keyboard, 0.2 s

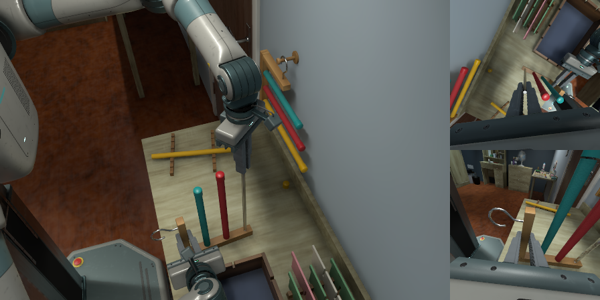R -163 916 521, -32 45 83, 93 0 36, 19. L 4 705 590, 1 100 0, -56 0 -83, 9. Base. Camera 1029, -4 74 67, 100 6 0

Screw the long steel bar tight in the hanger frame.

R> x19 L> a1 w1 e4 z15
